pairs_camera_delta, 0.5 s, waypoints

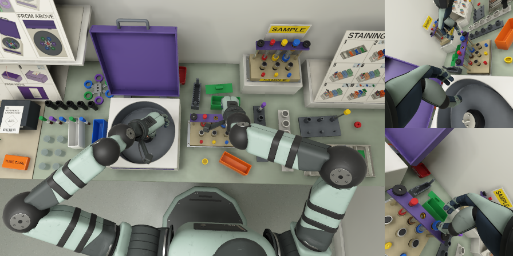R 116 -58 887, 0 25 97, 3 -97 25, 30, tips 13 18 104, 20 60 105, 6 61 105, -8 34 55. L -113 5 847, 1 25 97, -65 73 -18, 36, tips 12 -15 104, 20 -63 106, 5 -64 106, -8 -34 55. Base. Camera 1036, 0 -25 -97

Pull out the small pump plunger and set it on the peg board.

R: position x=-71 y=+7 z=+14 rotation rx=+0.0 ry=-0.2 rz=+0.0 grip=-1 thumb thumb_x=+0 thumb_y=+0 thumb_z=+0 index index_x=+0 index_y=+0 index_z=+0 middle middle_x=+0 middle_y=+0 middle_z=+0 ring ring_x=+0 ring_y=+0 ring_z=+0 | L: position x=+0 y=+0 z=+0 grip=-1 thumb thumb_x=+0 thumb_y=+0 thumb_z=+0 index index_x=+0 index_y=+0 index_z=+0 middle middle_x=+0 middle_y=+0 middle_z=+0 ring ring_x=+0 ring_y=+0 ring_z=+0
